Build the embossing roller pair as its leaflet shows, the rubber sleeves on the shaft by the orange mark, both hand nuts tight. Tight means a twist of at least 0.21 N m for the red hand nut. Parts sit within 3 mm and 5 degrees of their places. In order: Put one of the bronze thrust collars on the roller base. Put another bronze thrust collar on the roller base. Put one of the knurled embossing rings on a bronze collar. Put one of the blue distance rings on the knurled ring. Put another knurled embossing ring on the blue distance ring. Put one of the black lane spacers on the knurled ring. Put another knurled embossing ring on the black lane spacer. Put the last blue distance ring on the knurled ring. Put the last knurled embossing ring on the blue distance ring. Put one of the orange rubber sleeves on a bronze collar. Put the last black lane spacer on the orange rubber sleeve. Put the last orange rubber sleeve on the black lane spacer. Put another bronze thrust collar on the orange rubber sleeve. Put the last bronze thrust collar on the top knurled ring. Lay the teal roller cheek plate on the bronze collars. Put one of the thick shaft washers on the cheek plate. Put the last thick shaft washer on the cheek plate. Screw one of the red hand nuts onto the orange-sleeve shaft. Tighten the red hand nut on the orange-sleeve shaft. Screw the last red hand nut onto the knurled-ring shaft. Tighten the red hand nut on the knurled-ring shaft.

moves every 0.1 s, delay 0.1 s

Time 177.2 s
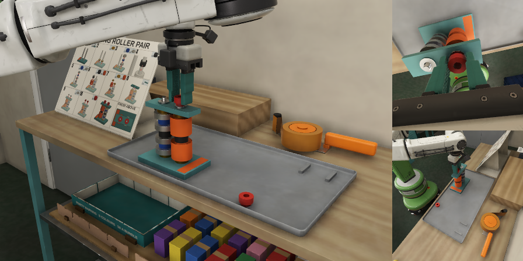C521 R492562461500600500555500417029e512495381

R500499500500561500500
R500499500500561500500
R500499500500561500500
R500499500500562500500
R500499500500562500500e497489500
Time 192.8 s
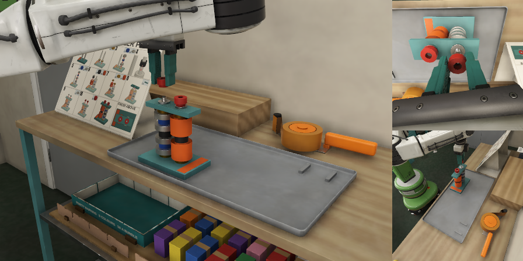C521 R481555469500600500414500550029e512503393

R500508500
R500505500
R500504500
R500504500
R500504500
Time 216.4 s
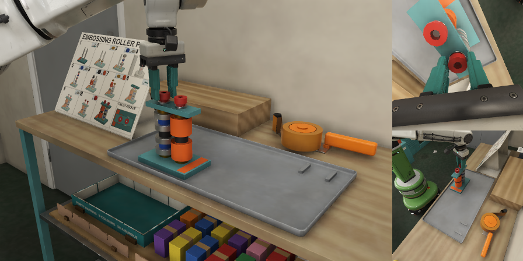C521 R481562470500600500412500453038e505479394

hold
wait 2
R500500500500475500500e508519498
R500500500500450500500e512530497
R500500500500439500500
R499499499500439500500
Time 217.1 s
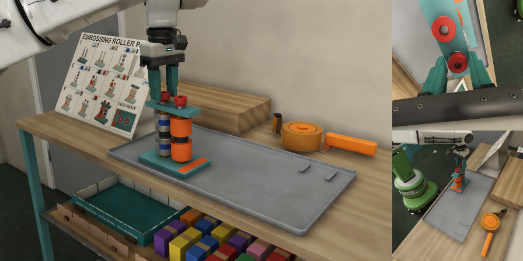C521 R482562470500600500433500426038e508486393

R500500499500439500500
R500500500500439500500
R500500500500439500500
R499500500500439500500
R500500500500438500500
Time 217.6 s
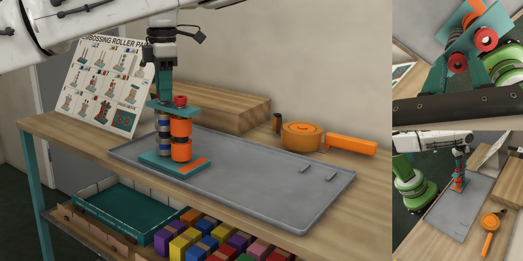C521 R481562470500600500537500407038e510493393

R500499500501438500500
R500499500501439500500
R500500499500439500500
R500500500500439500500
R500500500500439500500
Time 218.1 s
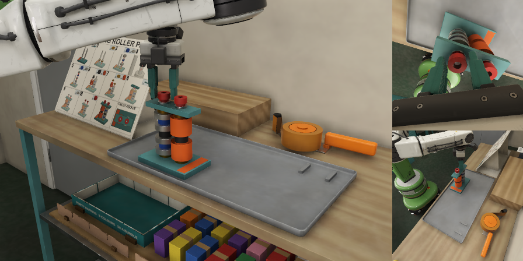C521 R482562469500600500600500505038e512500393

R500500500500440500500e501503500
R499500500500441500500
R499499500500440500500
R500500500500439500500
R500500500500439500500
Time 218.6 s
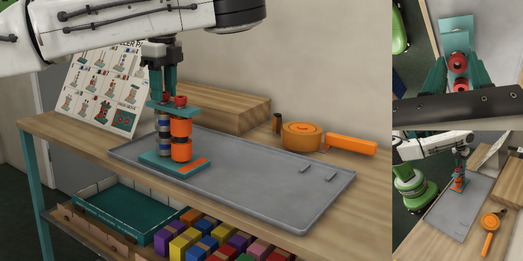C521 R481562470500600500541500591038e512503393

R500499500500439500500
R500499500500439500500
R500500499500439500500
R499500500500439501500
R500499500500439500500
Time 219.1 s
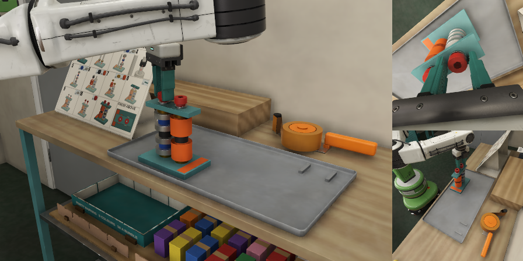C521 R482562469500600500436500577038e513506393

R500500500500439500500
R500500499500441500481
R500500500500461500500
R500499500500484500500
hold
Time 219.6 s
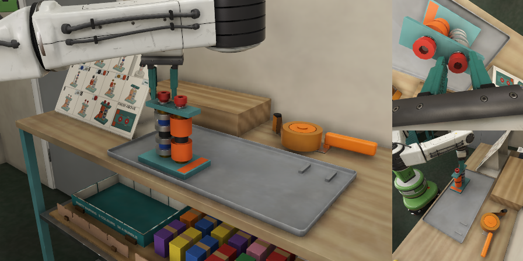C521 R482562470500600500400500497037e513508393

hold
hold
R500500500500503500500
R500500500500523500500
R500500500500546500500
